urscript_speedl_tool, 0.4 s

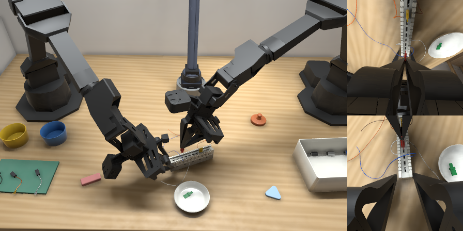R -12 603 470, 53 82 21, 35 1 -94, 29. L 27 546 484, -46 87 -18, 36 1 -93, 0. Camera 1431, 0 68 73, 100 -1 0

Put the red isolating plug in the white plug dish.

speedl(in_tool([0.001, 0.000, 0.000, 0.00, 0.00, 0.00]), a=5) # right
rq_move(127) # right
speedl(in_tool([-0.041, 0.109, -0.062, 0.18, 0.11, -0.07]), a=5) # left
rq_move(255) # left
